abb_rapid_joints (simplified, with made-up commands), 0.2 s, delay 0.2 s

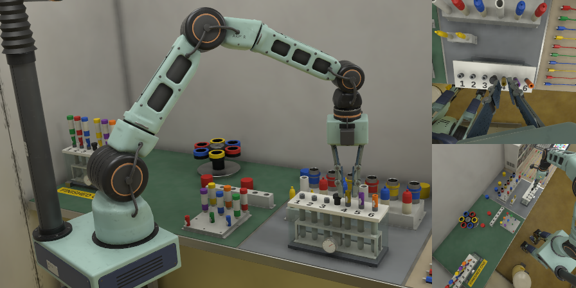R joints 10 35 -23 86 15 62 -72, 524 -243 1043, 0 -1 -100, 59 -81 0, 20. Torso joints 408. Base. Camera -589 -1055 1640, 62 72 -32, 74 -67 -7
MoveAbsJ [10.2,35.5,-23.2,85.5,14.7,61.9,-72.4], v10, fine, tool0;
g_MoveTo 19.7;
Set_torso [407.8];
Set_base [0.0,0.0,0.0];

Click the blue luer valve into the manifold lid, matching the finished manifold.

MoveAbsJ [10.2,34.8,-23.3,84.8,14.3,63.3,-72.1], v20, fine, tool0;
g_MoveTo 19.6;
Set_base [0.1,0.1,0.0];
